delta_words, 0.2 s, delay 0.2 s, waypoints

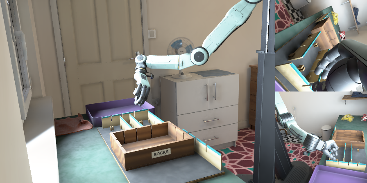R -24 399 1410, -43 88 -23, 38 -6 -92, 16, tips 20 38 149, 30 73 150, 8 74 150, -13 48 80. Base. Camera 525, -2 23 97, 100 7 0

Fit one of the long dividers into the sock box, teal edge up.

R left 2 down 14 near 2 tipaway 1 ccw 1 tipleft 2 open 1t500499500i500500500m500500500r500500500
